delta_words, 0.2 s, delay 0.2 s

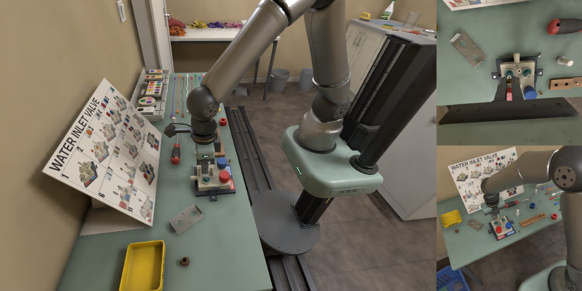R -29 463 410, 0 100 0, -13 0 99, 9. Base. Camera 1379, 2 67 74, 100 -3 0

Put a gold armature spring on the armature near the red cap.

R right 3 down 10 away 1 tipaway 0 close 1
